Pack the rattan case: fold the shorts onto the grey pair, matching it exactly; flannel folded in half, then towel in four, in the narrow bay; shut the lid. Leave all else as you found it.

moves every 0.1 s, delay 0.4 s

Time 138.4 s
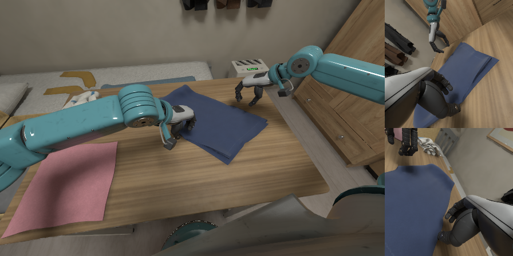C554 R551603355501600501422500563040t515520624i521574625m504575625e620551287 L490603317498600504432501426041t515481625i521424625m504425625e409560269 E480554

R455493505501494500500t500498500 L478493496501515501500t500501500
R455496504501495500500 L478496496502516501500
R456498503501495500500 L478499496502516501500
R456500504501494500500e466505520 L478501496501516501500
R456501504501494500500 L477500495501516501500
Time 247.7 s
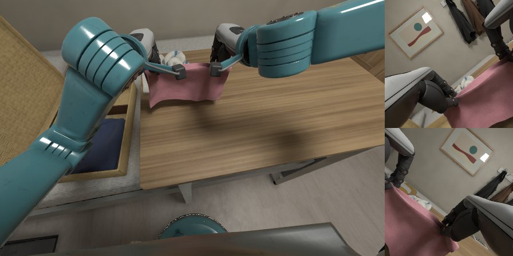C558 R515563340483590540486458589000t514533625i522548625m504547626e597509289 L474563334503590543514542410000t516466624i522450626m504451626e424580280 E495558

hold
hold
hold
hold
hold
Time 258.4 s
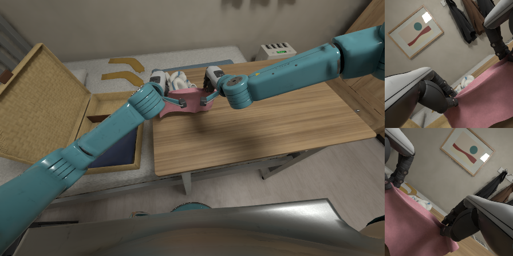C558 R514603359483590540486458589000t514533625i522547625m503548626e587533305 L473603353504590543514542410000t516466624i522450626m504451626e416594272 E495558

Re499498499 Le501496497
L500499500
hold
hold
hold
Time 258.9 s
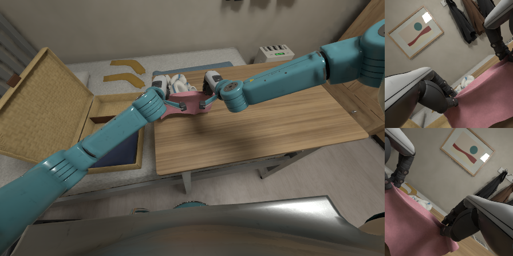C558 R513609361483590540486458589000t514533625i522547625m503548626e585536306 L472609355504590543514542410000t516466624i522450626m504451626e416594271 E495558

hold
hold
hold
hold
hold
hold
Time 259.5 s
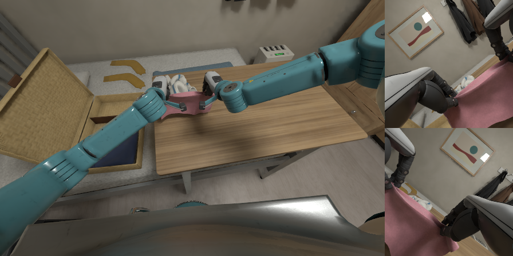C558 R513610361483590540486458589000t514533625i522547625m503548626e585537306 L472609355504590543514542410000t516466624i522450626m504451626e416594270 E495558

hold
hold
hold
hold
hold
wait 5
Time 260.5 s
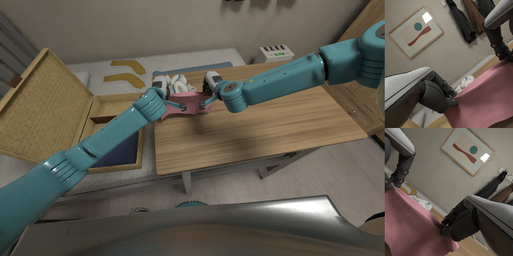C558 R513609361483590540486458589000t514533625i522547625m503548626e585537306 L472609355504590543514542410000t516466624i522450626m504451626e416594270 E495558

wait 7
R500501503 L499502502
R500503506499500500500e500506500 L499504505499500500500
R499507509498500500500e500511500 L498507508498500499500
R500510510497500499500e500510500 L498509509497500499500
R500513506496499499500e497508501 L499513505496500499500
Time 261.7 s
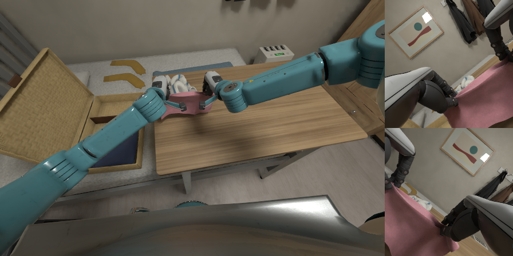C558 R513609361483590540486458589000t514533625i522547625m503548626e585537306 L472609355504590543514542410000t516466624i522450626m504451626e416594270 E495558

R501516500496499499500e497506501 L500516499496500499500
R502516492496500499500 L501516491497500499500
R502513487497500500500 L502514486497500500500t504461481
R503511483 L502510483
R503509482499500500500 L503509482
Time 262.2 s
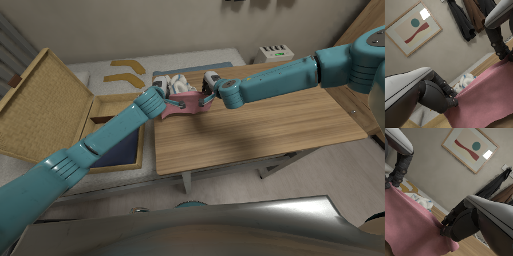C558 R513613365484592536485462591000t514532625i522547625m503548626e584541306 L471613358504592539515538409000t516466624i522450626m504451626e417593271 E495558

R503508481 L503508481
R503507481 L503507480
R504507480 L503507481
R504507481e509513494 L503508481e496504490
R503509481501500500500 L503509481
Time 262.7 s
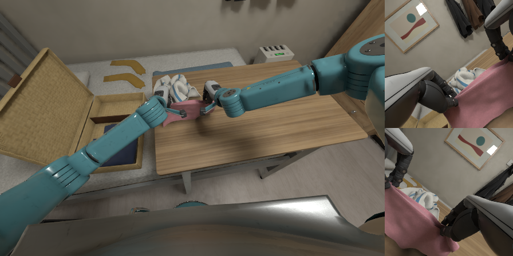C558 R514620358484593532485466593000t514532625i522547625m503548626e585544305 L473620351505593535515534407000t516466625i522450626m504451626e416597267 E495558

R503510482 L503509482501500500500
R503511483501500500500 L502511483
R503512483501500500500 L502512483501500500500
R503513483501500500500 L503512483501500500500
R503512483502500500500e500511497 L503512483502500500500
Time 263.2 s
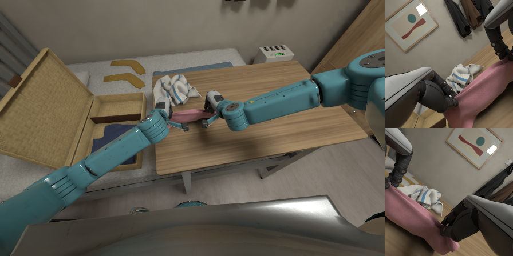C558 R516624348484593532485465593000t514532625i522547625m503548626e589550303 L474624341505593536515535407000t516466625i522450626m504451626e415600261 E495558

R503512483 L503513483
R502513483502500500500e503517494 L503513483502500500500
R503513483502500501500e506522490 L503513483502500501500
R503513483502500501500e505520490 L502513484502499501500
R503513484502500500500 L502513484502499501500
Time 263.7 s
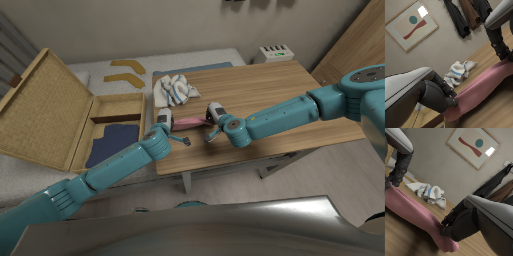C558 R517630340484592535485463592000t514532625i522547625m503548626e591556301 L476630333505592538515537408000t516466625i522450626m504451626e414604254 E495558

R503514484503500500500 L502514484502500500500e498503489
R503514484 L502514484502500500500e498503490
R503513484e503516491 L503513484
R502512486e505517488 L503511485
R502510487 L502510487
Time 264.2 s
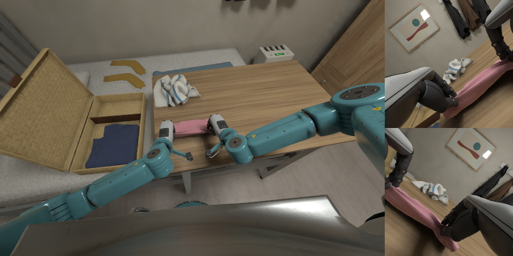C558 R519637331483591538485460590000t513532625i522547625m503548626e592565297 L477637324504591541515540410000t516466625i522450626m504451626e414607246 E495558

R502508491 L501508491
R501506493 L501506494
hold
hold
L500500500
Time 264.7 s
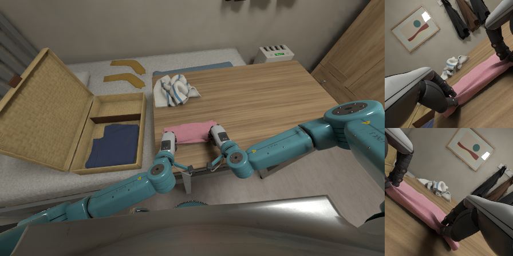C558 R520643323483590540485458590000t513533625i522547625m503548626e593573293 L478643316504590543515542410000t516466625i522450626m504451626e414608241 E495558

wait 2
Rt506537483i497480489m502489493 Lt503465484i496523488m501511493
Rt504521492i499495496m501501497 Lt501481493i498506497m501500497
Rt502501499i500513501m500514500 Lt499500498i499490499m499487500
Rt502494500i500519501m501514500 Lt498508500i499489499m498486500
Rt502491500i499518500m501516500 Lt498510500i499484499m498484500
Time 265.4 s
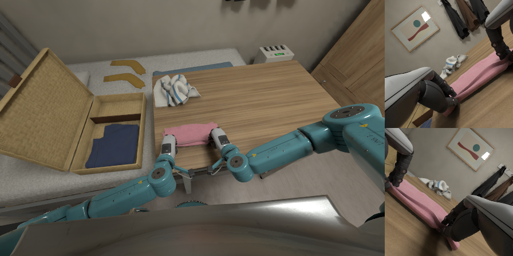C558 R520645321483590540485458590000t513533625i522547625m503548626e593574292 L479645315504590543515542410000t516466625i522450626m504451626e414608240 E495558

Rm501510500 Lt499509501i500487500
Rt500497500i500504500m500504500 Lt500503500i500494500m500496499
Ri500499500 Li501500500
Rm500499500 Li500502500m501502500
Lt500499500
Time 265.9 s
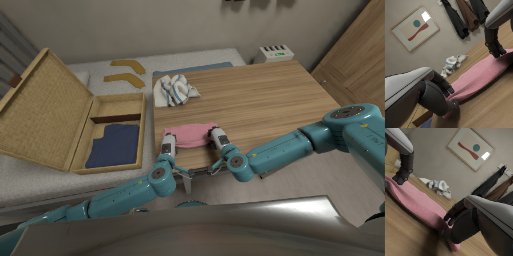C558 R520645321483590540485458590023t515528624i521566625m504565625e593574292 L479645315504590543515542410022t515472624i521435625m504434626e414608240 E495558

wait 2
R500496500 L500496500
R500492500499500500500 L500492500499500500500
R501487500498500500500 L499487499498500500500
R502483499497500500500 L498483499497501500500
R503479498496500499500e509483504 L497479498496501499500
R505477497494500499500e510480504 L496477496494500499500
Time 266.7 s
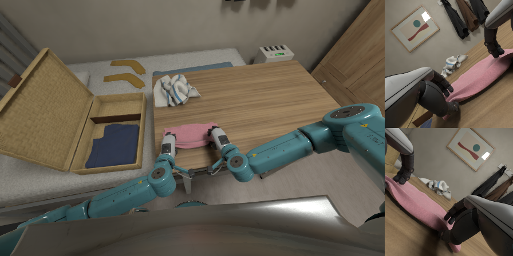C558 R520644321483590539485458590026t515526624i521567625m504567625e594574292 L479644315504590543515542410025t515473624i521433625m504434625e414608240 E495558

R509477497494500499500e514479501 L493477494494500499500
R511479496494500499500e516480498 L490479493494500499500
R513482495494500499500 L489482492494500500500
R513486495495500499500 L489485492495500500500
R511490497497500499500 L491490493497500500500
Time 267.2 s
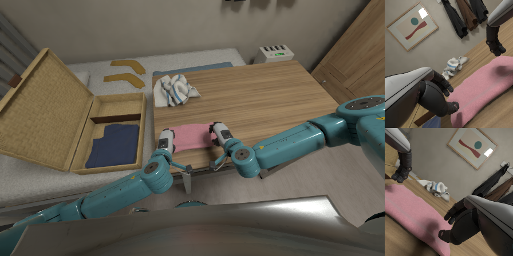C558 R522635320484593534485464592026t515526624i521567625m504567625e598567293 L478635313505593537515536408025t515473624i521433625m504434625e412607242 E495558

R507493498498500500500 L494494495498499500500
R503497499 L497497497
L499499499499500500500
R500500500
hold
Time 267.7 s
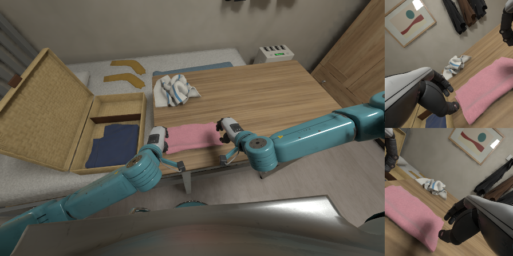C558 R528627318485596525485472595026t515526624i521567625m504567625e606559291 L472626309506596529515528405025t515473624i521433625m504434625e408605242 E495558

hold
hold
R498500501500498499500t500497500i500503500m500503500 L496500500
R496499502500495497500t500491500i500509500m500509500 L491500501
R492498503500492496500t500488500i500512500m500512500 L484500501499501501500e484492500
R489498503499489495500 L480500501499501502500e480489500
